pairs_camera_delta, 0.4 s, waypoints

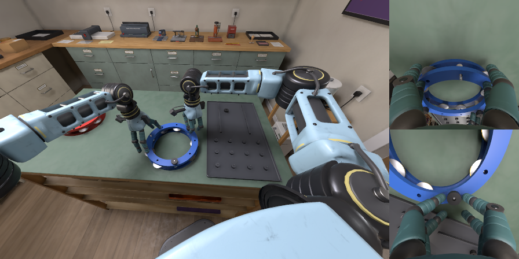R -9 -15 600, 0 66 76, -41 -69 60, 28, tips 18 -22 131, 19 22 131, -19 22 131, -19 -22 131. L -196 35 568, 21 67 71, 20 -74 64, 112, tips 19 66 131, 19 -66 131, -19 -66 131, -19 66 131. Base. Head -26 49. Camera 499, 0 -66 -76

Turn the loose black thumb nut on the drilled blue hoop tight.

R: position x=-8 y=-8 z=+7 rotation rx=-0.1 ry=-22.8 rz=-26.2 grip=-1 thumb thumb_x=+0 thumb_y=+0 thumb_z=+0 index index_x=+0 index_y=+0 index_z=+0 middle middle_x=+0 middle_y=+0 middle_z=+0 ring ring_x=+0 ring_y=+1 ring_z=+0 | L: position x=+0 y=+7 z=+8 rotation rx=+0.0 ry=-0.8 rz=+0.4 middle middle_x=+0 middle_y=+17 middle_z=+5 ring ring_x=+0 ring_y=-12 ring_z=+3 | base forward=+0 left=+0 turn_left=+0.0
